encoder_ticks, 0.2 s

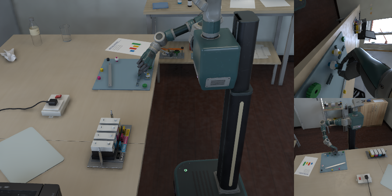R joints 102 115 -126 113 131 -36 -131, 366 -402 790, 66 -9 -75, 14 99 0, 11, tips 15 28 124, 15 64 126, 6 43 74, -10 40 66, -21 39 59. Torso joints 603. Base. Camera 335 1285 1768, 0 -82 -57, -100 3 -5
3206,3357,617,3337,3533,1633,560,11,15,28,124,15,64,126,6,43,74,-10,40,66,-21,39,59,603,0,0,2048

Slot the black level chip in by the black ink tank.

3167,3363,707,3380,3500,1616,643,0,16,37,121,17,52,122,6,43,72,-10,41,63,-21,39,57,603,0,0,2048
